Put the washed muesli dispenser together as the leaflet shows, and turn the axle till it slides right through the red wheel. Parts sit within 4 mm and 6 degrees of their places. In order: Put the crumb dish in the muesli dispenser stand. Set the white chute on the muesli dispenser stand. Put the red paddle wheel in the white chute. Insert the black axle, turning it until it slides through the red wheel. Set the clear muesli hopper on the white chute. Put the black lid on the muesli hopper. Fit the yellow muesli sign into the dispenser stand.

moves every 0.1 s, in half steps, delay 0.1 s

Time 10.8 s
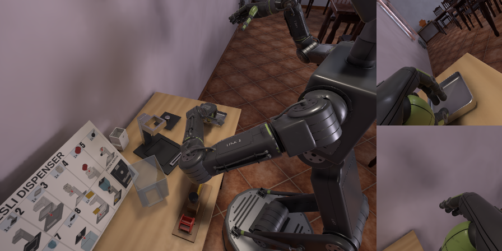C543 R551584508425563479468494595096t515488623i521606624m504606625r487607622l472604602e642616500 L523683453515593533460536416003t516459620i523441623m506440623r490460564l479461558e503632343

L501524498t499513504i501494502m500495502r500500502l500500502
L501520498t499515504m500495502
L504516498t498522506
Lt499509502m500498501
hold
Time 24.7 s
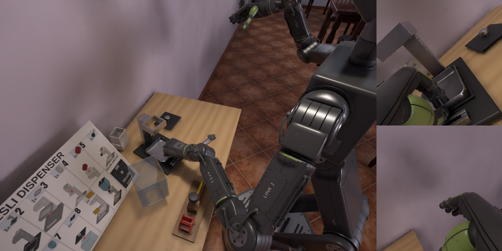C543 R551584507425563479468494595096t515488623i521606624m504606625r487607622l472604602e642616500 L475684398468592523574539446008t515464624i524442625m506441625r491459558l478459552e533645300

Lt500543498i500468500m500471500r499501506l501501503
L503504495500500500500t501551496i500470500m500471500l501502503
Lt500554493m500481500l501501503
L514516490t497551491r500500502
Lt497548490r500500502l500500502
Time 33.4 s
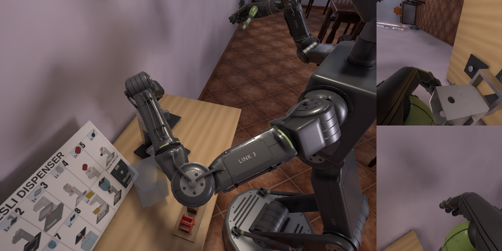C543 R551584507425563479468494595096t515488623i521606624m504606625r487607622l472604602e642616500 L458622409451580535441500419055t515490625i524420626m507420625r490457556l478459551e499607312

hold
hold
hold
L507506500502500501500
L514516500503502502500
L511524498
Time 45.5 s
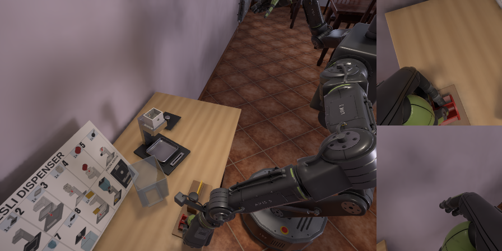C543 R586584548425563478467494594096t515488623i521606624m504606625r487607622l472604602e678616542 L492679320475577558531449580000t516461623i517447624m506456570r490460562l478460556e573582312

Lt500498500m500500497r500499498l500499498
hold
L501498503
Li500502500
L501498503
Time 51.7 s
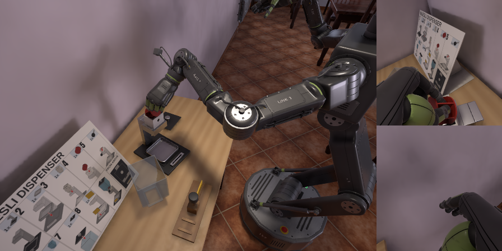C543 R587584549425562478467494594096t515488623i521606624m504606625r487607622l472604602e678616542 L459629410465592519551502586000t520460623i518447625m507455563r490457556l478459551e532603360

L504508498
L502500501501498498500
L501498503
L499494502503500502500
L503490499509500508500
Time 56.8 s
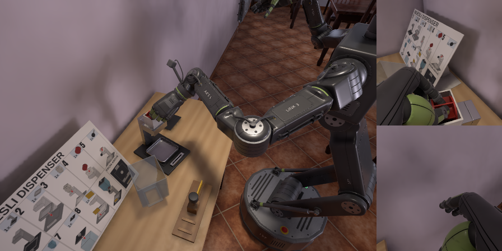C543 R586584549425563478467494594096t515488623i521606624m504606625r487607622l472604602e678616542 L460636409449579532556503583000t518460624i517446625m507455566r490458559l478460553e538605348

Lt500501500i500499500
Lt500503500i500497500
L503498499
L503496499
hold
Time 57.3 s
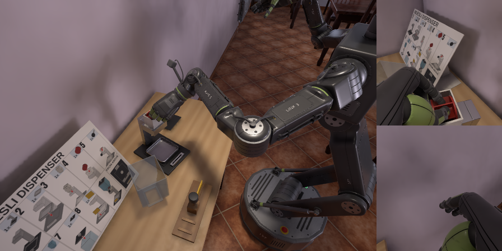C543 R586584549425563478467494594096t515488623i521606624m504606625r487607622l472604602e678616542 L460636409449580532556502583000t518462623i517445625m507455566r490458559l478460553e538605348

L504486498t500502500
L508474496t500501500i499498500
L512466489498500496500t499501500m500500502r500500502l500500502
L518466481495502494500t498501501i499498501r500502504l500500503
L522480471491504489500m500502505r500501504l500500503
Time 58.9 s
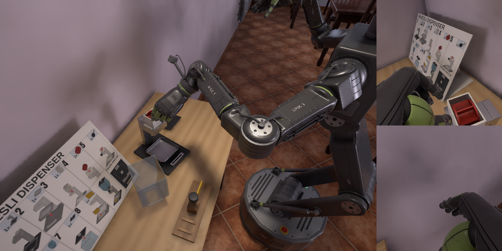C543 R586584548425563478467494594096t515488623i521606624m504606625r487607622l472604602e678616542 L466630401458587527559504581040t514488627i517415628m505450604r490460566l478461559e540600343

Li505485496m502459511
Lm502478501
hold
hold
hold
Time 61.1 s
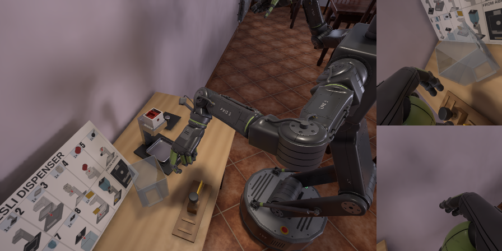C543 R586584548425563478467494594096t515488623i521606624m504606625r487607622l472604602e678616542 L493648356514597480575503566051t515483624i524417626m506418625r490460565l479461559e554586324

L500530447480504476500r500500501
L496524456483504479500t500503500
L497512476489504488500
L500502493
hold
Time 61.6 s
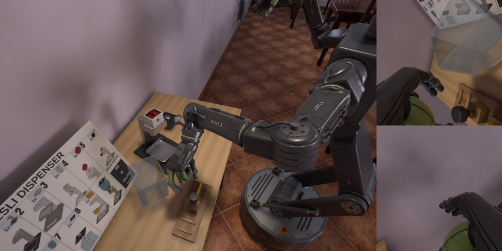C543 R586584548425563478467494594096t515488623i521606624m504606625r487607622l472604602e678616542 L492654345529589466578499563056t515488625i524418626m506418626r490460566l478461560e553589326

hold
hold
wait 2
L501496503
hold
hold
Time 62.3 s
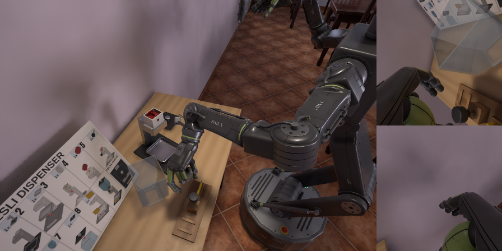C543 R586584548425563478467494594096t515488623i521606624m504606625r487607622l472604602e678616542 L492654345529590466577499563056t515488625i524418626m506418626r490460566l478461560e552589326

hold
L512514493t500497500i500501500m500502500
L518532488t500492500i500503500m500504499r500500499l501500498
L521540487t500497500i500501500m500502500r499500500l501500500
L521540487t500493499i500504499m500504499r500500499l500500499
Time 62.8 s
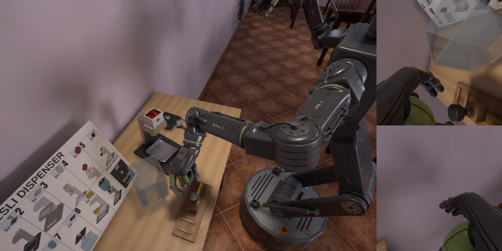C543 R586584548425563478467494594096t515488623i521606624m504606625r487607622l472604602e678616542 L495660343529590466577499563048t515483625i524419626m506420625r490460565l479461559e553589325

L519536486t500502500i500501500m501500500r500500501l500500501
L516532487t500503500
L512524489m500499500
L508516491
hold
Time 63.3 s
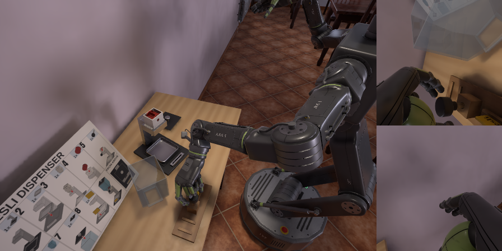C543 R586584548425563478467494594096t515488623i521606624m504606625r487607622l472604602e678616542 L498668340529590466577499563050t515485624i524420626m506421625r490460566l479461560e554588325

L503500499
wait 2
Lt500495500i500505500m500505500
hold
Lt500495500i500506500m500505500
Lt500496500i500506500m500504500
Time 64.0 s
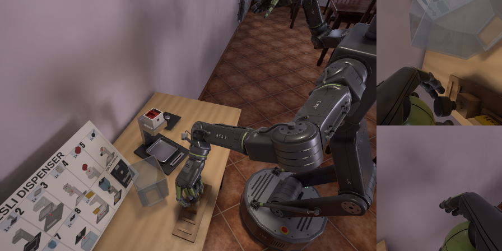C543 R586584548425563478467494594096t515488623i521606624m504606625r487607622l472604602e678616542 L498669340529590466577499563042t515482624i524425626m506425625r490460566l479461560e553588325

Lt500496500i500506500m500504500
Lt500496500i500506500m500504500
Lt500496500i500506500m500504500
Lt500496500i500506500m500504500
Lt500500499i500501500m500504501
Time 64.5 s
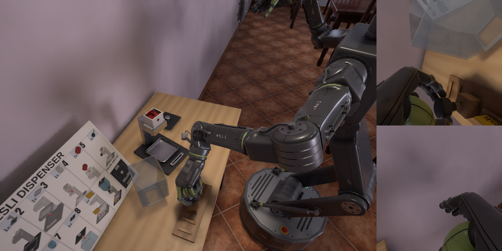C543 R586584548425563478467494594096t515488623i521606624m504606625r487607622l472604602e678616542 L498669340529590466577499563031t515477625i524432626m506431625r490460566l479461560e553588325

Lm500504500
Lm500505500
Lt500493500i499506499m500502499r500500499
Lt501483497i499511497m500506497r500500497l500500498
Lt501479496i499511497m500507497l501500497
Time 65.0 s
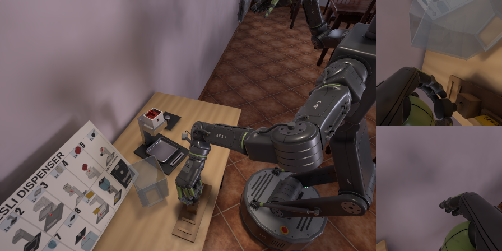C543 R586584548425563478467494594096t515488623i521606624m504606625r487607622l472604602e678616542 L498669340529590466577499563029t515478624i524434626m506435626r490460566l479461560e553588325

L503494499t502480495m500508497r500500497
L503482499t502479495i498511497m500508497r500500497l501499497
L503464499i498512497m500509497r500500497
L502444501t502479494r500500497l500500498
L502432508501502503500t502477493i498513496m499510496r500500497l500500498
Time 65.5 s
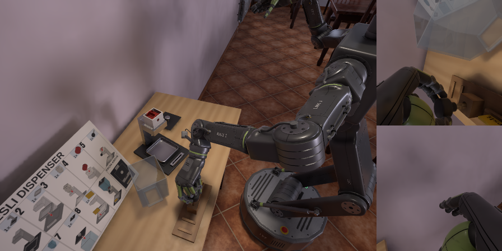C543 R586584548425563478467494594096t515488623i521606624m504606625r487607622l472604602e678616542 L498664340529590466577499563026t515476625i524435626m507435625r490460561l479460555e555586324

L497436537503508521500t503475492i498514495m499511495l500500498
L491448566505514542500t503474492i497515495m499512495r500499497l500499498e508498491
L490456583507518551500l500499498
L489462587508522552500
L491470584509522550500r499499499l500499499
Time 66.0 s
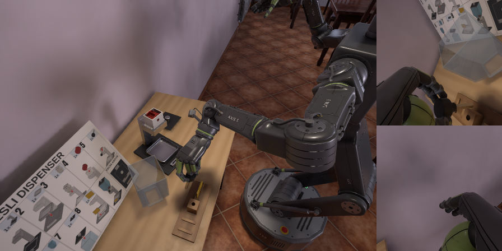C543 R586584548425563478467494594096t515488623i521606624m504606625r487607622l472604602e678616542 L494649355496595468581522555026t515476624i524435626m506435625r490459557l479459552e557584322

L493474580511522551500
L494478573511522551500
L494482569511522551500r500498499l500500499
L494486562512522550500
L497490554514524551500
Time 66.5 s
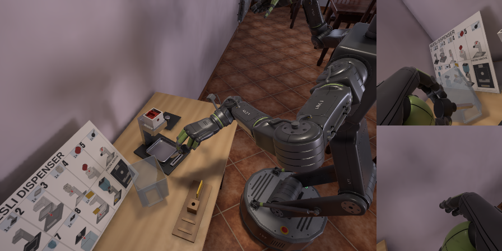C543 R586584548425563478467494594096t515488623i521606624m504606625r487607622l472604602e678616542 L490643376447583483572555542026t515476624i524435626m506435625r490458556l478458551e553590326

L498492545514524551500
L497494539514524551500
L496496531514522551500
L496498524515522552500
L496498519517522550500
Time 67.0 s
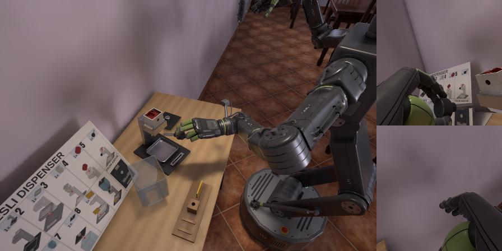C543 R586584548425563478467494594096t515488623i521606624m504606625r487607622l472604602e678616542 L488641387416554504551577538026t515476624i524435626m506435625r490457556l478458551e550597329

L500500514516522547500
L502498508510514528500
L502498504503506509500
hold
L503496499
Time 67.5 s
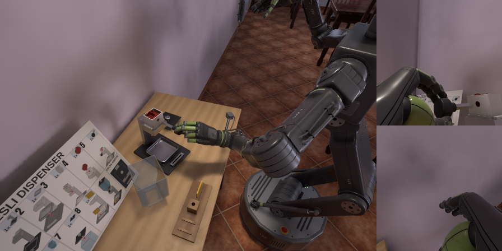C543 R586584548425563478467494594096t515488623i521606624m504606625r487607622l472604602e678616542 L486640391405523522531586540026t515476624i524435626m506435625r490457556l478458551e549605332

L501496498500498500500
L496496502497494501500
L490494508493492503500
L489494509493492503500
L490496508494492501500
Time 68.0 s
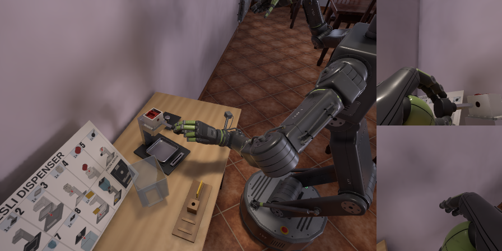C543 R586584548425563478467494594096t515488623i521606624m504606625r487607622l472604602e678616542 L485640392404523517528588539026t515476624i524435626m506435625r490457556l478458551e548607334

hold
hold
hold
hold
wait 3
L501496498503500499500
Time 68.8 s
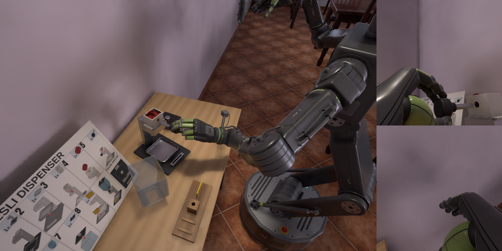C543 R586584548425563478467494594096t515488623i521606624m504606625r487607622l472604602e678616542 L483640392404523514527588538026t515476624i524435626m506435625r490457556l478458551e547607335

L501496498511500495500
L499496502513500492500
L497496505510500492500
L494496505
L494496505500500500500
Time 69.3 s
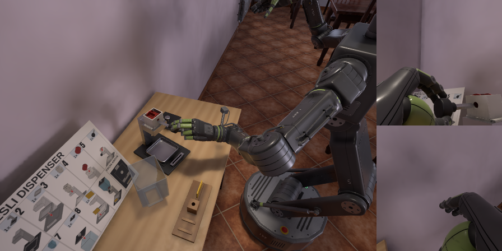C543 R586584548425563478467494594096t515488623i521606624m504606625r487607622l472604602e678616542 L482640393405527516532583545026t515476624i524435626m506435625r490457556l478458551e547607334

L494498505494500505500
L495498507488502511500
L494500508485502511500
L500498500500500500500
Lt505473491m500511496
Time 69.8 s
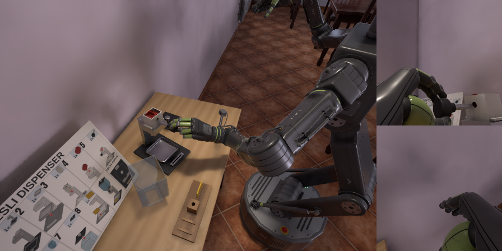C543 R587584548425563478467494594096t515488623i521606624m504606625r487607622l472604602e678616542 L482639394404524515528587540026t514476624i523435626m506435625r490457556l478458551e547608335

hold
hold
hold
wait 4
L502498501
L503500499
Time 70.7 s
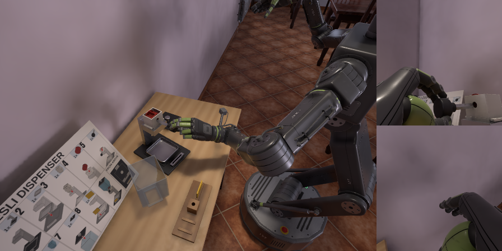C543 R586584548425563478467494594096t515488623i521606624m504606625r487607622l472604602e678616542 L482640394404524515528587541026t514476624i523435626m506435625r490457556l478458551e547608335

L501500498
L502496497
L502492497
L504494498
L507496500
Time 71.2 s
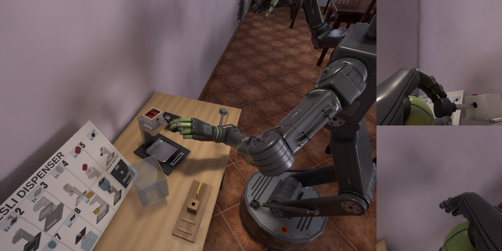C543 R586584549425563478467494594096t515488623i521606624m504606625r487607622l472604602e678616542 L482639393404524515529587541026t514476624i524435626m506435625r490457556l478458551e547607335

L507498500
L504498501
L502498501
L499498502
L499498502
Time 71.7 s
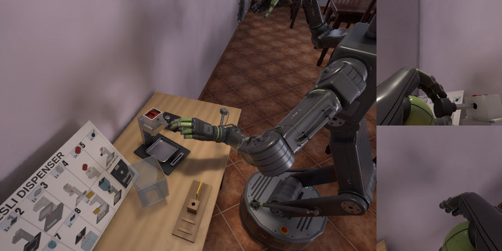C543 R586584548425563478467494594096t515488623i521606624m504606625r487607622l472604602e678616542 L482639393404524515529587541026t515476624i524435626m506435625r490457556l478458551e547608335

L501496503
L499496502
L499498502
hold
hold
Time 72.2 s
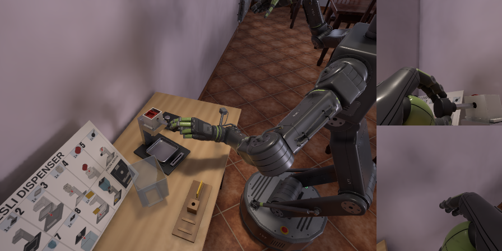C543 R586584548425563478467494594096t515488623i521606624m504606625r487607622l472604602e678616542 L482639394404524515528587541026t515476624i524435626m506435625r490457556l478458551e547608335

L501500498
L504502498
L501502498
L501500498
L502498497
L502496497
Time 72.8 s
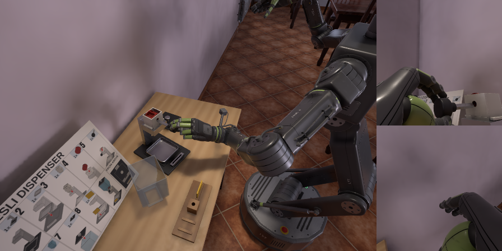C543 R586584548425563478467494594096t515488623i521606624m504606625r487607622l472604602e678616542 L482640394404524515528587541026t515476624i524435626m506435625r490457556l478458551e547608335

L500496500
L499496502
hold
hold
L501498503
L499498502
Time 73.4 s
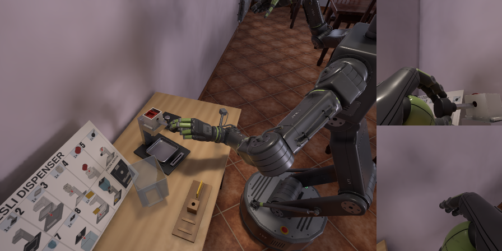C543 R586584548425563478467494594096t515488623i521606624m504606625r487607622l472604602e678616542 L482640393404524515528587541026t515476624i524435626m506435625r490457556l478458551e547608335

L499498502
L500498500
L501498498
L499496497
L502496497t505473492i498516495
L503496495
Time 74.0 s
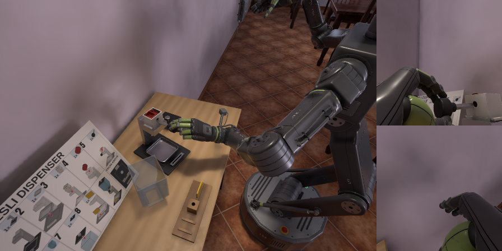C543 R586584549425563478467494594096t515488623i521606624m504606625r487607622l472604602e678616542 L481640393404524515529587541026t515476624i524435626m506435625r490457556l478458551e547608335

L502494497
L500494500
hold
L501498503
hold
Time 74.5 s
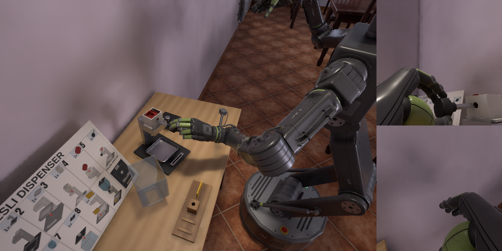C543 R586584548425563478467494594096t515488623i521606624m504606625r487607622l472604602e678616542 L481639393404524515529587541026t515476624i524435626m506435625r490457556l478458551e547608335

L499498502
hold
L502496501
L504496501
hold
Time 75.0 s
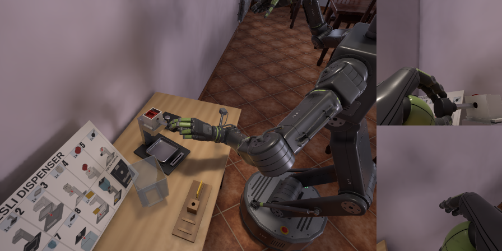C543 R586584548425563478467494594096t515488623i521606624m504606625r487607622l472604602e678616542 L482639393404524515529587541026t515476624i524435626m506435625r490457556l478458551e547608335

L506496499
L507494500
L503496502
L499498502
L499498502
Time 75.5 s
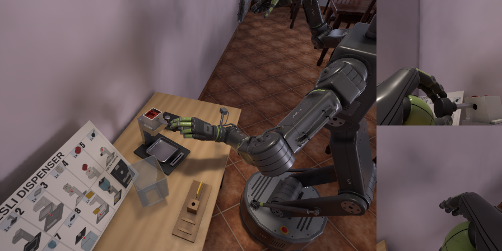C543 R586584548425563478467494594096t515488623i521606624m504606625r487607622l472604602e678616542 L482639393404524515528587541026t516476624i524435626m506435625r490457556l478458551e547608335

L499498502
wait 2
L500498500t503473491m500510496
L503498499
L504500501
hold
L506500499
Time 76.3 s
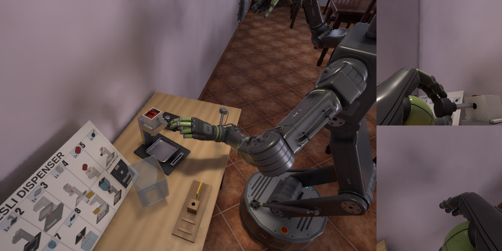C543 R586584549425563478467494594096t515488623i521606624m504606625r487607622l472604602e678616542 L482639394404524515528587541026t515476624i524435626m506435625r490457556l478458551e547608335

hold
L502498501
L501498503
L501498503
L499496502
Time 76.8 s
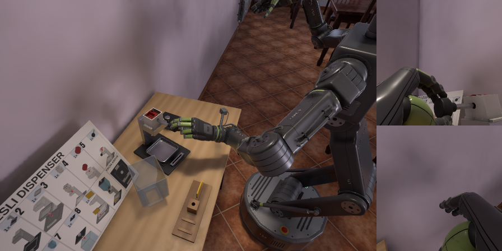C543 R586584548425563478467494594096t515488623i521606624m504606625r487607622l472604602e678616542 L482640394404524515529587541026t515476624i524435626m506435625r490457556l478458551e547608335

L499496502
L501498503
L501500503
L499498502
hold
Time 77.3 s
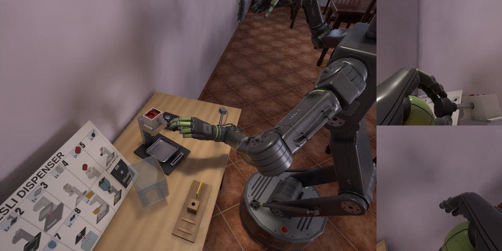C543 R586584548425563478467494594096t515488623i521606624m504606625r487607622l472604602e678616542 L481640395404524515528587541026t515476624i524435626m506435625r490457556l478458551e547609336

L500498500
L499498502
L499498502501502498500
L499496502
hold
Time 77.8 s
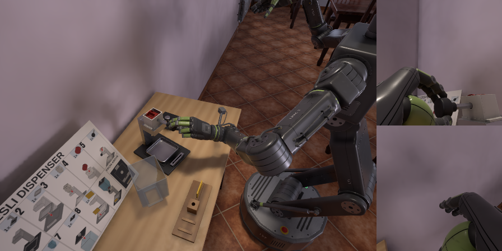C543 R586584549425563478467494594096t515488623i521606624m504606625r487607622l472604602e678616542 L480640395405525516529586541026t515476624i524435626m506435625r490457556l478458551e547609336

L502498501
L501498503t502474492
L499498502498500499500
L499496502
L500496500500502500500
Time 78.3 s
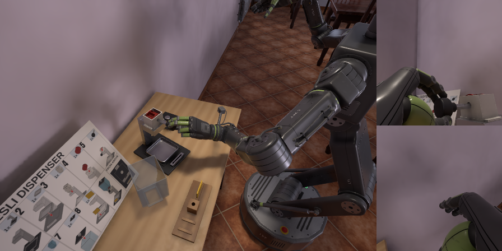C543 R586584548425563478467494594096t515488623i521606624m504606625r487607622l472604602e678616542 L480640396405526516530586540026t515476624i524435626m506435625r490457556l478458551e547609336

L499498502
hold
L501498503
L499496502
L499496502
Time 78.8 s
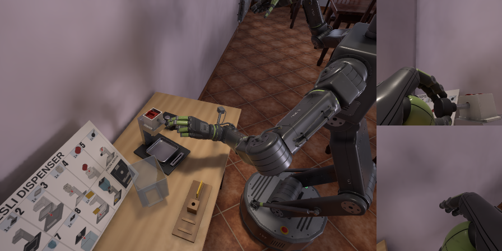C543 R586584548425563478467494594096t515488623i521606624m504606625r487607622l472604602e678616542 L479640396405526517530586540026t515476624i524435626m506435625r490457556l478458551e547609336

hold
L499498502
hold
L501498503
L501496503
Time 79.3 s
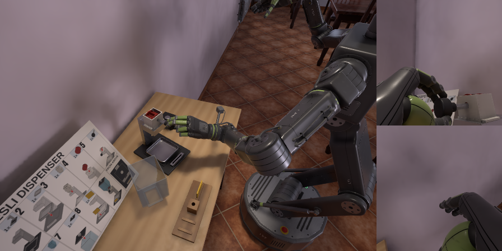C543 R586584548425563478467494594096t515488623i521606624m504606625r487607622l472604602e678616542 L478640397405526517530586540026t515476624i524435626m506435625r490457556l478458551e546609337

L499496502
L499498502
hold
L501498503
Lt504474492
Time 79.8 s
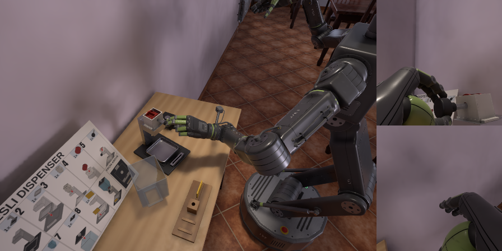C543 R586584548425563478467494594096t515488623i521606624m504606625r487607622l472604602e678616542 L478640397405526517530586540026t515476624i524435626m506435625r490457556l478458551e546610337

L499496502
hold
L499498502
hold
hold
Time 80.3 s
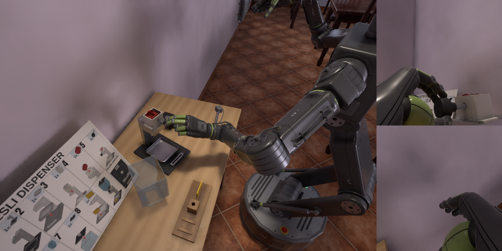C543 R586584548425563478467494594096t515488623i521606624m504606625r487607622l472604602e678616542 L477640398405526517530586540026t515476624i524435626m506435625r490457556l478458551e546610337

L501498503
L499498502
L499496502
L499496502
L501498503
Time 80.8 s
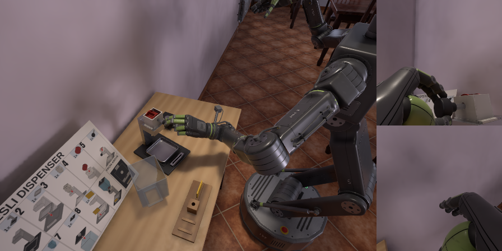C543 R586584548425563478467494594096t515488623i521606624m504606625r487607622l472604602e678616542 L476640398405526517530586540026t515476624i524435626m506435625r490457556l478458551e546610338

L501498503
hold
L499498502
L499498502
hold
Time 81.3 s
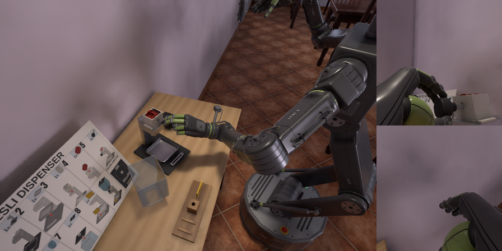C543 R586584548425563478467494594096t515488623i521606624m504606625r487607622l472604602e678616542 L476640399405526517530586540026t515476624i524435626m506435625r490457556l478458551e546610338

L501498503499500502500
hold
L499498502
hold
L499496502
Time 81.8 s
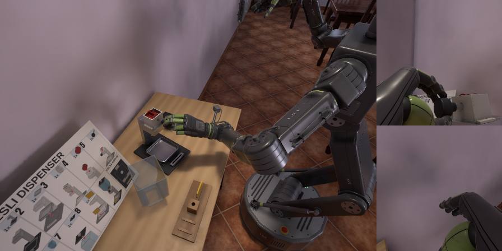C543 R586584548425563478467494594096t515488623i521606624m504606625r487607622l472604602e678616542 L475640399405525517530587540026t515476624i524435626m506435625r490457556l478458551e545611338

L499496502
L501498503
L501498503
L499498502
hold
